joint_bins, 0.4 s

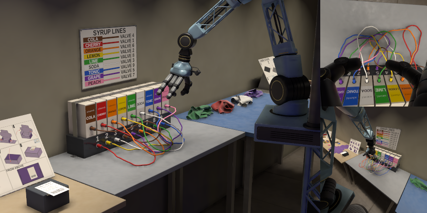R joints 48 17 43 121 -12 39 -69, 606 -79 288, 14 5 -99, 32 94 9, 48, tips 0 -37 158, 30 122 159, 0 35 160, -30 125 157. Torso joints 582. Base. Camera -77 2043 781, 34 -91 -24, -94 -35 0

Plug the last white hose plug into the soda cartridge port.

done
